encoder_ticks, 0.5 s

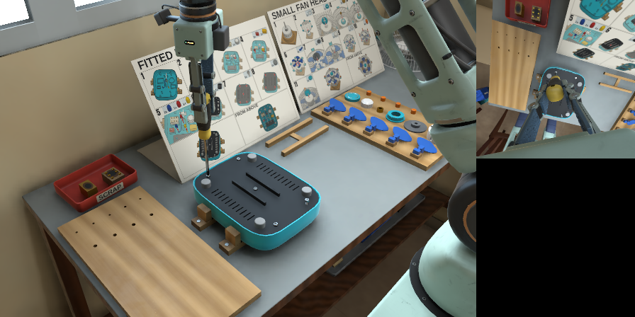R joints -10 35 -22 84 14 63 -43, 580 -48 1016, 0 0 -100, 47 -88 0, 31. Torso joints 371. Base. Camera -25 461 1469, 57 -57 -59, -71 -70 -1
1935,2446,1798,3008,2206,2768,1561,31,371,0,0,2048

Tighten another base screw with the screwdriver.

1899,2458,1744,3007,2243,2772,1818,22,371,0,0,2048
